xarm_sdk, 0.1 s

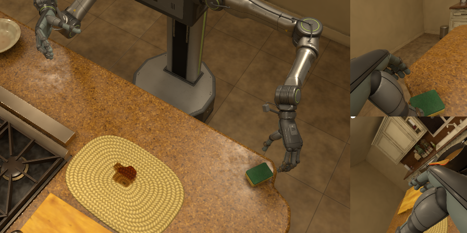R 724 -28 393, 8 99 -9, 99 -8 7, 114, tips 18 -13 147, 25 124 148, 5 125 149, -15 125 145, -33 123 122. L 587 818 133, 41 -11 -91, -51 -85 -12, 85, tips 18 -4 148, 25 -107 149, 5 -107 149, -15 -108 145, -33 -110 129. Camera 1314 820 1414, -45 -27 -85, -54 84 2
right.set_servo_cartesian([723.6, -28.4, 393.4, 145.2, -83.4, 120.3])
right.set_gripper_position(850)
right.move_thumb(17.7, -12.7, 147.0)
right.move_index(25.1, 124.1, 148.4)
right.move_middle(4.7, 124.6, 149.1)
right.move_ring(-14.9, 125.1, 144.7)
right.move_little(-33.4, 123.0, 122.4)
left.set_servo_cartesian([586.8, 817.7, 133.4, -172.3, -24.0, -34.0])
left.set_gripper_position(636)
left.move_thumb(17.8, -3.9, 148.2)
left.move_index(25.0, -107.0, 149.4)
left.move_middle(4.9, -107.3, 149.1)
left.move_ring(-14.8, -108.3, 144.6)
left.move_little(-33.0, -109.6, 128.7)

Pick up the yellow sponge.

right.set_servo_cartesian([723.6, -28.1, 394.2, 144.6, -83.4, 120.8])
left.set_servo_cartesian([590.8, 814.9, 122.6, -172.3, -24.0, -33.9])
left.move_thumb(17.4, -4.0, 148.4)
left.move_middle(4.9, -107.5, 149.1)
left.move_ring(-14.8, -108.5, 144.6)
left.move_little(-32.9, -109.4, 129.6)
